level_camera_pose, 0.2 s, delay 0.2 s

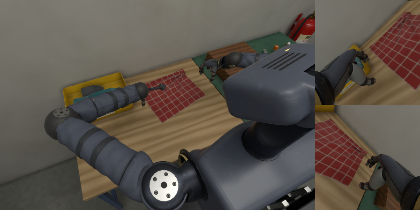R 273 742 744, -2 100 3, -56 -4 83, 62, tips 15 9 125, 23 85 125, 6 86 126, -10 40 66, -22 39 59. L -94 742 584, -1 100 4, 25 4 -97, 63, tips 15 -8 125, 24 -85 125, 6 -85 125, -10 -41 66, -22 -39 59. Base. Camera 875, -1 81 59, 100 1 0
R568686436498600503444496583062t500500500i500500500m500500500r500500500l500500500 L477686396499600504525504403063t500500500i500500500m500500500r500500500l500500500 B500500500

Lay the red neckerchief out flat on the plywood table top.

R568686436498600503443497582057t500503500i500498501m500497500 L477686396499600504523504403056t500497500i500504500m500504500
